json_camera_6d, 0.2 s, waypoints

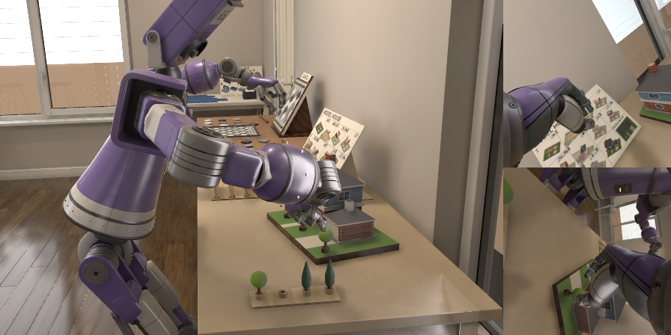R 147 140 1235, 44 61 66, -74 -17 65, 27, tips 15 17 124, 15 75 125, 6 44 74, -10 40 66. L 89 -217 1793, 43 89 14, -87 37 33, 12, tips 14 -33 124, 23 -61 125, 6 -61 125, -10 -40 66. Base. Camera 592, -2 -96 -27
{"right": {"position": [0.147, 0.140, 1.235], "rotation": [-0.508, 0.774, -0.379, -0.741, -0.168, 0.650], "gripper": 0.027, "thumb": [0.015, 0.017, 0.124], "index": [0.015, 0.075, 0.125], "middle": [0.006, 0.044, 0.074], "ring": [-0.010, 0.040, 0.066]}, "left": {"position": [0.089, -0.217, 1.793], "rotation": [-0.244, 0.269, -0.932, -0.868, 0.369, 0.333], "gripper": 0.012, "thumb": [0.014, -0.033, 0.124], "index": [0.023, -0.061, 0.125], "middle": [0.006, -0.061, 0.125], "ring": [-0.010, -0.040, 0.066]}, "base": [0.000, 0.000, 0.000]}

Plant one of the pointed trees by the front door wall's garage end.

{"right": {"position": [0.119, 0.147, 1.190], "rotation": [-0.628, 0.742, -0.233, -0.554, -0.217, 0.804], "gripper": 0.025, "thumb": [0.015, 0.019, 0.124], "index": [0.015, 0.075, 0.125], "middle": [0.006, 0.044, 0.074], "ring": [-0.010, 0.041, 0.065]}, "left": {"position": [0.089, -0.218, 1.793], "rotation": [-0.258, 0.269, -0.928, -0.867, 0.360, 0.345], "gripper": 0.012, "thumb": [0.015, -0.033, 0.124], "index": [0.023, -0.060, 0.125], "middle": [0.006, -0.060, 0.125], "ring": [-0.010, -0.040, 0.066]}, "base": [0.000, 0.001, 0.000]}
